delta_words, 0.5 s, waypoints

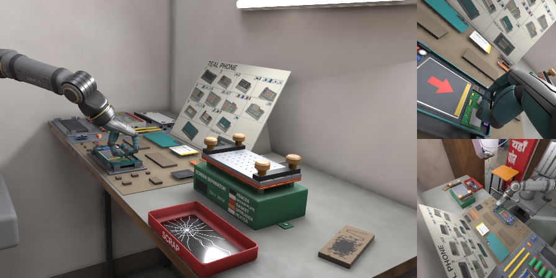R -206 326 963, 0 100 0, 95 0 30, 0, tips 14 31 91, 16 43 92, 5 37 62. Base. Camera 353, 1 26 96, 100 -4 0

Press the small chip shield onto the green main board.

R right 1 down 7 away 1 ccw 14 open 1t502510495i502492495m500500498 B500500500
